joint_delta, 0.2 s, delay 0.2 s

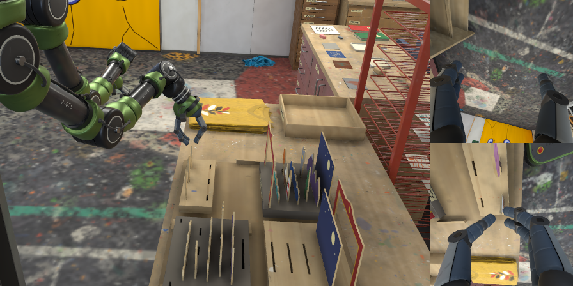R joints -60 41 58 -43 -83 -109, 485 298 144, 9 -2 -100, -97 21 -9, 13, tips 0 -19 145, 12 11 147, -12 12 146. L joints 66 18 89 -37 -108 -70, 231 719 90, 10 23 -97, -99 -3 -11, 126, tips 0 75 145, 12 -74 147, -12 -74 147. Torso joints 699. Camera 325 -986 845, 16 86 -48, 99 -17 4

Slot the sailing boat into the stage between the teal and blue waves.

R500501457496531529499t500500500i500500500m500501500
